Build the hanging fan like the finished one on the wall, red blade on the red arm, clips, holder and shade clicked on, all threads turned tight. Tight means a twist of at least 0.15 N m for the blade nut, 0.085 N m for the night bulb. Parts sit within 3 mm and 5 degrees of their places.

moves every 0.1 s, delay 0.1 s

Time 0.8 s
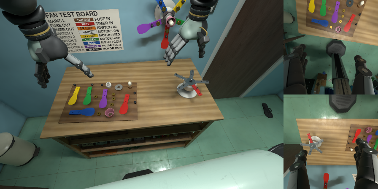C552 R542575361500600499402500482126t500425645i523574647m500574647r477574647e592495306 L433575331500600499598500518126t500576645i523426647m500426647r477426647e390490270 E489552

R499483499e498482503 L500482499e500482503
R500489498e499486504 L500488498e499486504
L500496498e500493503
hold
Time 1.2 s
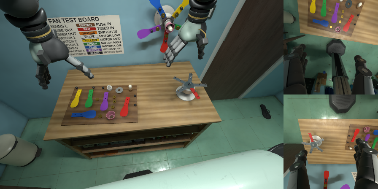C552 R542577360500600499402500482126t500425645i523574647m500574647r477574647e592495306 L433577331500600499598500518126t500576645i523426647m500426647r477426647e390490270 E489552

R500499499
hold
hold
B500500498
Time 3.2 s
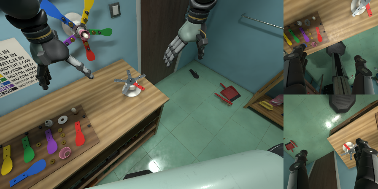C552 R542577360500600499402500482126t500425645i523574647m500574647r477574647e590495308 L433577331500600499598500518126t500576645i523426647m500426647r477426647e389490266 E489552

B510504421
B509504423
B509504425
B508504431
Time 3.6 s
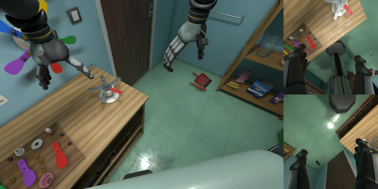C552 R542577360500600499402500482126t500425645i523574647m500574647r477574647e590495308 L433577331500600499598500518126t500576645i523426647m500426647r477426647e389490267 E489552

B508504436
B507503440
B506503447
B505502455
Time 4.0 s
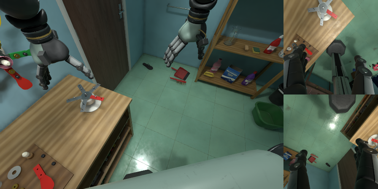C552 R542577360500600499402500482126t500425645i523574647m500574647r477574647e591495307 L433577331500600499598500518126t500576645i523426647m500426647r477426647e389490268 E489552

B504502462
B503502469
B503501478
B502501487
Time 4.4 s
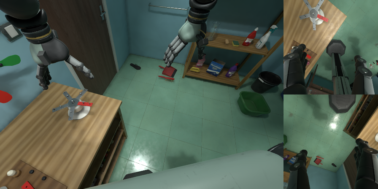C552 R542577360500600499402500482126t500425645i523574647m500574647r477574647e592495306 L433577331500600499598500518126t500576645i523426647m500426647r477426647e389490269 E489552

hold
hold
hold
hold
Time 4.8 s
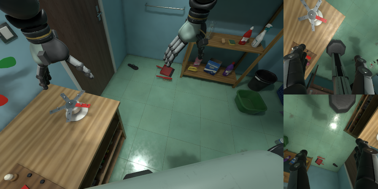C552 R542577360500600499402500482126t500425645i523574647m500574647r477574647e593495306 L433577331500600499598500518126t500576645i523426647m500426647r477426647e390490270 E489552

hold
hold
E502500
E517498
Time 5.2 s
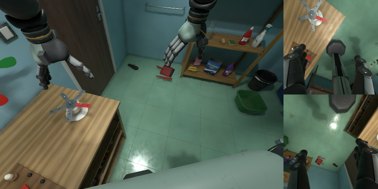C552 R542577360500600499402500482126t500425645i523574647m500574647r477574647e592495306 L433577331500600499598500518126t500576645i523426647m500426647r477426647e390490270 E489552

E543494
E576490
E607485
E632482
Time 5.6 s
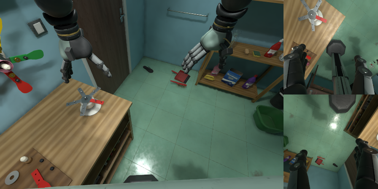C550 R567578348500600499400500503126t500425645i523574647m500574647r477574647e605495285 L454577341500600499600500498126t500576645i523426647m500426647r477426647e400490291 E501551

E647480
E653479
E648480
E631483
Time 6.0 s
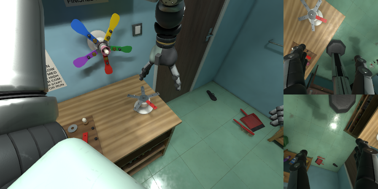C546 R621579284499600499420500561126t500425645i523574647m500574647r477574647e614497210 L526579345499600499580500440126t500576645i523426647m500426647r477426647e452492336 E537546

E606486
E572490
hold
hold
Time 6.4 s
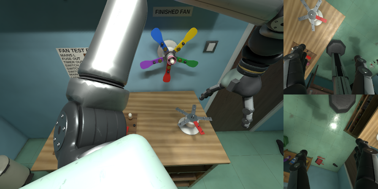C542 R631580225499600499454500589126t500425645i523574647m500574647r477574647e594498161 L571580321499600500546500411126t500576645i523426647m500426647r477426647e500493344 E562543

hold
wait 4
Li500499500r500499500
Li500492496r500492496
Li500483492r500483492
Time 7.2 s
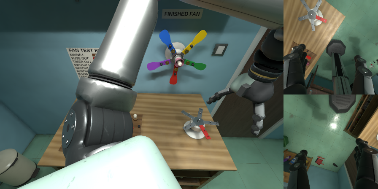C542 R631580221499600499457500590126t500425645i523574647m500574647r477574647e591498158 L574580318499600500543500410126t500576645i523425646m500426647r477425646e504493344 E564542

Li500481489r500481489
hold
Li500490492r500490492
Li500489491r500489491
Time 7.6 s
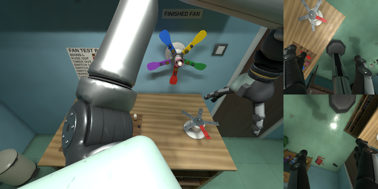C542 R631580221499600499457500590126t500425645i523574647m500574647r477574647e591498158 L574580318499600500543500410126t500576645i523407637m500426647r477407637e504493344 E564542

Li500492494r500492494
hold
L499504503500498500500t500497500i500498498m500503500r500498498
L501514511500493500500t500493500m500507500
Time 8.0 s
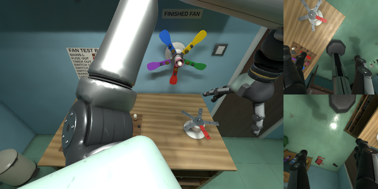C542 R631580221499600499457500590126t500425645i523574647m500574647r477574647e591498158 L574580318499600500544500410126t500576645i523398630m500426647r477398630e504493344 E564542

L504526521500487500500t500490500m500510500
L507538531500481500500t500489500m500511500
L509545537500478499500t500490500m500510500
L509548539501477499500m500504500
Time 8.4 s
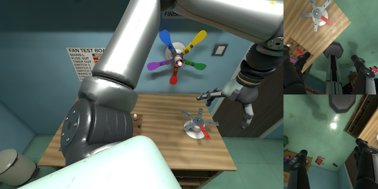C542 R631580221499600499457500590126t500425645i523574647m500574647r477574647e592498158 L577594329499600499563500422110t500565645i523398629m500438647r477398629e507499349 E564542

L509549539501476499500t500498500m500501500
L509550540501476500500t500494502i500501501m500518501r500501501e514539516
L509549539501477499500t500504500i500499500m500500499r500499500e514541514
L509549539501478499500t500501499m500500499e513544512
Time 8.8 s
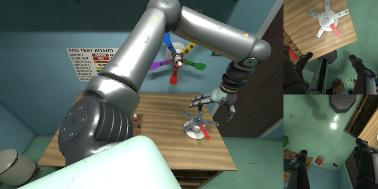C542 R631581221499600499457500590126t500425645i523574647m500574647r477574647e591498158 L581616346498600500586501449095t500560646i523398629m500447648r477398629e512514356 E564542

L509550540501478499500t500499498m500493499
L510549540500478499500i500501501r500501501e516543504
L510547538501479500500e517541500
L508544534501481500500t500499500
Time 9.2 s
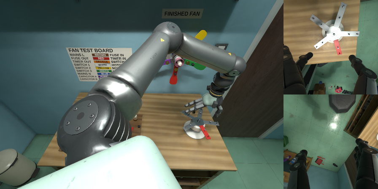C542 R631580221499600499457500590126t500425645i523574647m500574647r477574647e591498158 L586638363498600499598501481099t500559645i523397629m500443647r477397629e517532359 E564542

L508537528501484499500
L506531521501487499500
L504525514501491499500
L502519507
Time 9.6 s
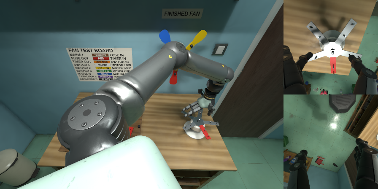C542 R631580221499600499457500590126t500425645i523574647m500574647r477574647e591498157 L589654375498600500600502504099t500559645i523397629m500443647r477397629e524546357 E564542

L500512502
hold
L499500499
hold
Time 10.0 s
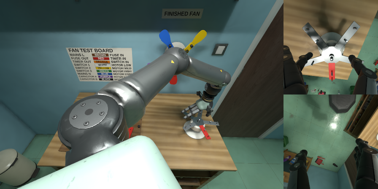C542 R631580221499600499457500590126t500425645i523574647m500574647r477574647e591498157 L589659376498600500600502505099t500559645i523397629m500443647r477397629e527551356 E564542

hold
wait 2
L498498498
hold
hold
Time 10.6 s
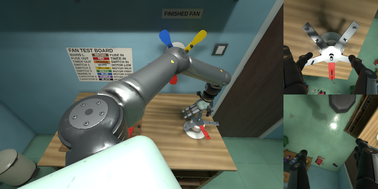C542 R631580221499600499457500590126t500425645i523574647m500574647r477574647e591498158 L589659376499600500600501505099t500559645i523397629m500443647r477397629e526551356 E564542

hold
hold
hold
L498499499
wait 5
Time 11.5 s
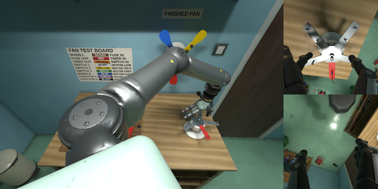C542 R631580221499600499457500590126t500425645i523574647m500574647r477574647e591498158 L589659376499600500600501505099t500559645i523397629m500443647r477397629e526551356 E564542

hold
L500505499
L502511500500499500500
L501514500
L500514499e506518494
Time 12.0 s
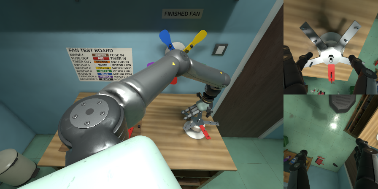C542 R631580221499600499457500590126t500425645i523574647m500574647r477574647e591498158 L590662376498600500600501506099t500559645i523397629m500443647r477397629e528553355 E564542

L499514499
L498514499
L499513499
L499513499
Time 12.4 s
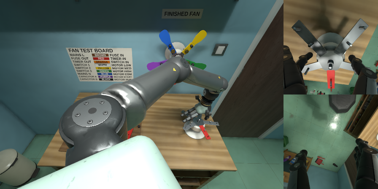C542 R631581221499600499457500590126t500425645i523574647m500574647r477574647e591498157 L590669376498600500600502506099t500559645i523397629m500443647r477397629e529559353 E564542

L499514499
L499512499
L499507499
hold
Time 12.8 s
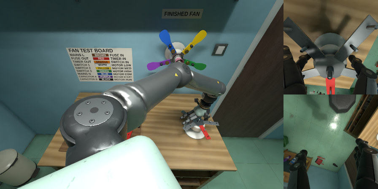C542 R631581221499600499457500590126t500425645i523574647m500574647r477574647e591498158 L590675376498600500600502506099t500559645i523397629m500443647r477397629e531563351 E564542

hold
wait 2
L498499499500501500500t500498500m500502500
Lt500495500m500505500
L499498499500501500500t500491500m500509500
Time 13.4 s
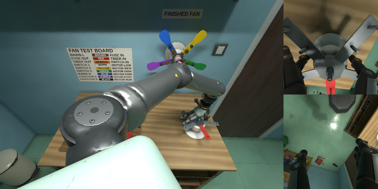C542 R631581221499600499457500590126t500425645i523574647m500574647r477574647e591498158 L590675376498600500600502506098t500559645i523397629m500443647r477397629e531564351 E564542

L499498499t500489500m500511500
Lt500491500m500510500
Lt500493500m500505500
L498499499t500505500m500502500
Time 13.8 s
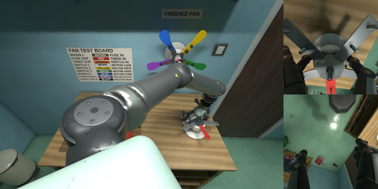C542 R631581221499600499457500590126t500425645i523574647m500574647r477574647e591498158 L590675376498600500600502505080t500550645i523397629m500452647r477397629e531563351 E564542

Lt500496501i500502502m500517499r500502502
Lt500484500i500505504m500532495r500505504
Lt500475498i500507506m500542490r500507506
Li500507505m500539491r500507505
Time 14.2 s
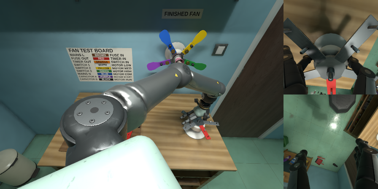C542 R631580221499600499457500590126t500425645i523574647m500574647r477574647e591498158 L590675376498600500600502505077t500551646i523399631m500456647r477399631e531563351 E564542

L500499499500501500500t500470495i500506505m500543488r500506505
Li500506505r500506505
Lt500471496i500507504r500507504
Lt500473497i500506504m500542489r500506504
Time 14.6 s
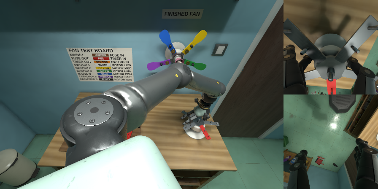C542 R631581221499600499457500590126t500425645i523574647m500574647r477574647e591498158 L590675376498600500600502504075t500549645i523406636m500457646r477406636e531564351 E564542

Lt500474497i500504503m500541490r500504503
Lt500475497i500507504m500539490r500507504
Li500504503r500504503
Li500501500r500501500
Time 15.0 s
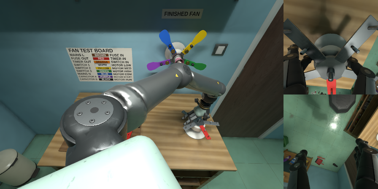C542 R631581221499600499457500590126t500425645i523574647m500574647r477574647e591498157 L590675376498600500600502504075t500549645i523412641m500457646r477412641e531564351 E564542

Lt500476497i500501500m500538491r500501500
L497499498i500497498m500537491r500497498
hold
Lt500476498m500535492
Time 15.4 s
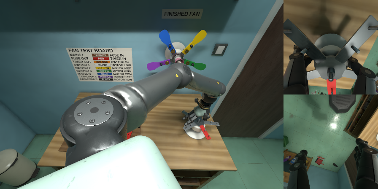C542 R631581221499600499457500590126t500425645i523574647m500574647r477574647e591498157 L590675376498600500600502504075t500550645i523418644m500457646r477418644e531563351 E564542

Lt500477498m500534493
Lt500478498m500532493
L494499495
L489499488m500531494
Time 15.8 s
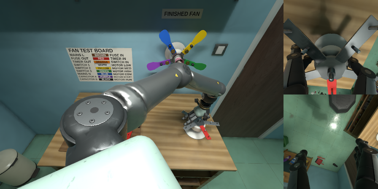C542 R631581221499600499457500590126t500425645i523574647m500574647r477574647e591498157 L590675376498600500600502504076t500551645i523414642m500457646r477414642e531563351 E564542

L483500479t500478499m500529494
L478500470t500479499m500526495
L474501465t500480500m500521497
L473501464t500482500m500516498
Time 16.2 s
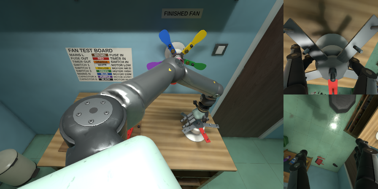C542 R630581220499600499457500590126t500425645i523574647m500574647r477574647e591498157 L585675370499600501600501505076t500554644i523414642m500460646r477414642e523560356 E564542

L474501464t500483500m500513498
L476501466t500484501m500511499
L478501471t500485500
L481502475
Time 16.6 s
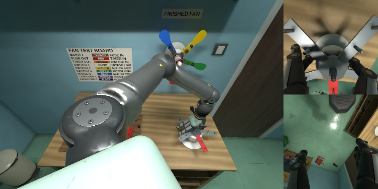C542 R631580220499600499457500590126t500425645i523574647m500574647r477574647e591498157 L576674358499600501600501505077t500555644i523413642m500460646r477413642e516559362 E564542

L486501482
Lt500484501m500510499
L493502492t500485501m500508499
Lt500486501m500507499
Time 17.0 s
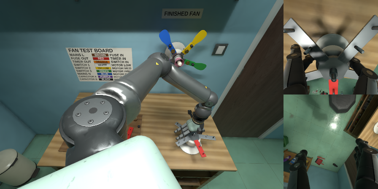C542 R631581220499600499457500590126t500425645i523574647m500574647r477574647e591498157 L572675351499600501600501504077t500556644i523413642m500461646r477413642e513559363 E564542

hold
L499499500500500500500m500509499
hold
Lt500486500
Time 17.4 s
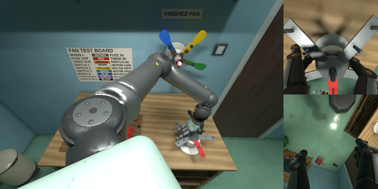C542 R631581221499600499457500590126t500425645i523574647m500574647r477574647e591498158 L572674351499600501600501504077t500553645i523413642m500459646r477413642e513559364 E564542

Lt500487500m500511499
L499499500
hold
L499499499
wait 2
L498500498t500494501i500499499m500506500r500499499
L497501498499500500500t500501500i500499500m500501500r500499500
L496501498m500499500
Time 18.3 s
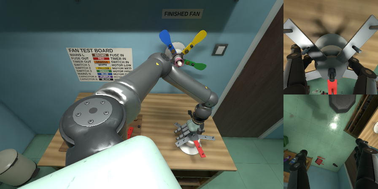C542 R631581221499600499457500590126t500425645i523574647m500574647r477574647e591498158 L572675351499600501600501504078t500553645i523414642m500458646r477414642e513559363 E564542

Li500499499r500499499
Lt500499500m500498500
L499498499t500499500m500498500
L499490499t500504500i500497499m500494500r500497499
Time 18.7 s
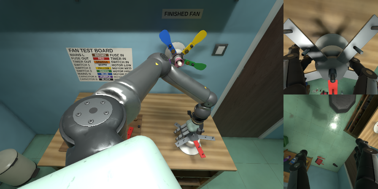C542 R631581221499600499457500590126t500425645i523574647m500574647r477574647e591498158 L572675351499600500600501504081t500555644i523414642m500457646r477414642e513559364 E564542

L499481499500501500500t500507500i500491494m500489500r500491494
L499474499t500509500i500489492m500487500r500489492
L499471499t500505500i500490492r500490492
L499473499t500501500m500495500
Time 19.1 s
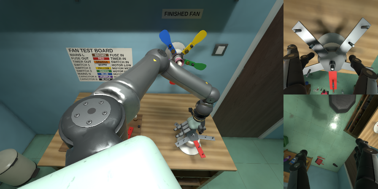C542 R631580221499600499457500590126t500425645i523574647m500574647r477574647e591498158 L572667351499600500600501503098t500561645i523407637m500446646r477407637e511556365 E564542

L499479499t500497500i500495496r500495496
L500488499i500496497r500496497
Li500496497r500496497
Li500496497r500496497
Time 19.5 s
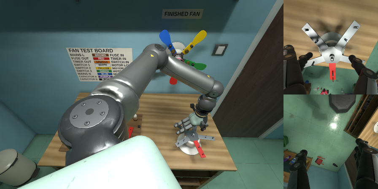C542 R631581221499600499457500590126t500425645i523574647m500574647r477574647e591498158 L572659351499600500600501503099t500559645i523402634m500443646r477402634e509552366 E564542

Li500496496r500496496
hold
Li500497497r500497497
hold
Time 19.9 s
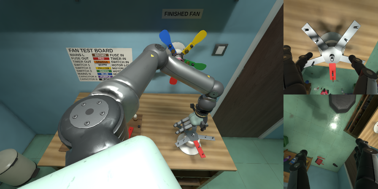C542 R631581221499600499457500590126t500425645i523574647m500574647r477574647e591498158 L572659351499600500600501504099t500559645i523399630m500443646r477399630e509552366 E564542

L500500500
hold
hold
hold
L493488502500498500500t500496500m500504500
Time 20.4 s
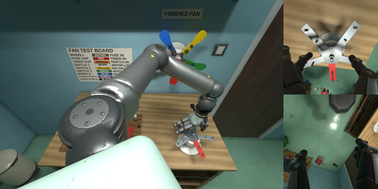C542 R631581221499600499457500590126t500425645i523574647m500574647r477574647e591498158 L572660351499600500600501503099t500559645i523398629m500443646r477398629e509552366 E564542

L486478506500495500500t500493500m500507500
L469481515500485500500t500490500m500511500
L453490524500476500500t500490500m500512500
L444497529499470500500t500492500m500505500e445501512
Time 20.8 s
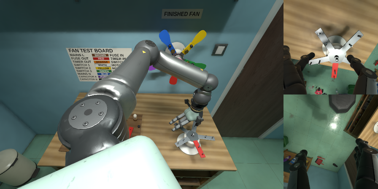C542 R631581221499600499457500590126t500425645i523574647m500574647r477574647e591498158 L562653356498600500598502519085t500553645i523398629m500450646r477398629e501549369 E564542

L443500530499468500500t500494500m500505500e444501509
L441503530500466500500t500503501m500505500e442504505
L442504528500467500500t500494500i500504503m500519498r500504503
L442507526500467500500t500502500i500499500m500501500r500499500
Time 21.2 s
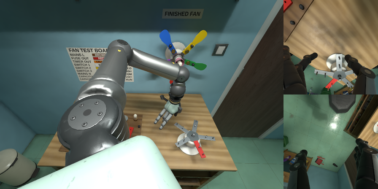C542 R631580221499600499457500590126t500425645i523574647m500574647r477574647e592498157 L538654370499600499577501564074t500549645i523398629m500457646r477398629e475550373 E564542

L441509525500466500500t500497500
L440512523500466500500t500498500
L439514521500465500500
L441518517500467500500
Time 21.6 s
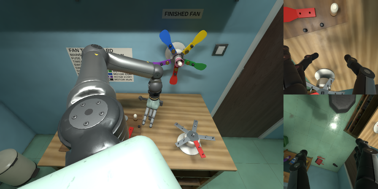C542 R631580221499600499457500590126t500425645i523574647m500574647r477574647e592498158 L512658381500600499535501594071t500547645i523397629m500458646r477397629e450553369 E564542

L441521515500467500500
L440523513500466501500
L442524511500468500500e473505484
L446524510500471500500
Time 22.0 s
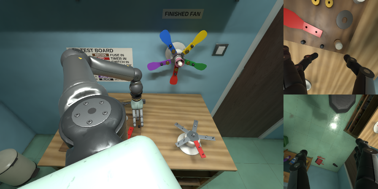C542 R631580221499600499457500590126t500425645i523574647m500574647r477574647e592498158 L487668388500600499485501599070t500545645i523397629m500458646r477397629e434554362 E564542

L452522508500473500500
L462520506501478500500
L472519505501484500500e500496500
L484516502500492500500e508496506
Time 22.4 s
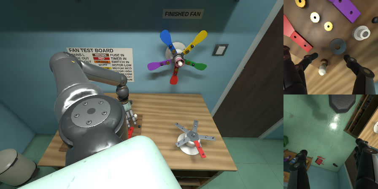C542 R632580221499600499457500590126t500425645i523574647m500574647r477574647e593498158 L468678392501600499450501587070t500545645i523397629m500458646r477397629e426555357 E564542

L493513500500497500500e510497507
L497507499e506499504
L499501499
hold
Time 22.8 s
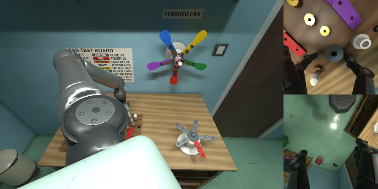C542 R631581221499600499457500590126t500425645i523574647m500574647r477574647e592498158 L465683393501600499445501584070t500545645i523397629m500458646r477397629e428554359 E564542

hold
hold
hold
L501499499
L502499498
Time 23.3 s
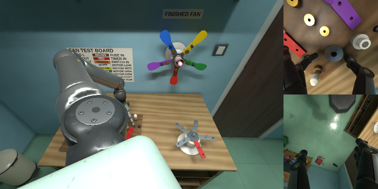C542 R631581221499600499457500590126t500425645i523574647m500574647r477574647e592498158 L465683393501600499446501584070t500545645i523397629m500458646r477397629e429554359 E564542

hold
hold
L499498499
hold
L499499500
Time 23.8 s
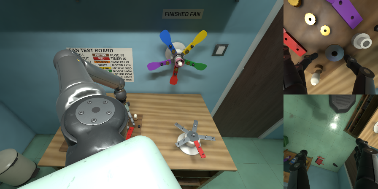C542 R631581221499600499457500590126t500425645i523574647m500574647r477574647e592498158 L465683393501600499446501584070t500545645i523397629m500458646r477397629e429554359 E564542

L498500502
L497501503
L497501504
L497501504
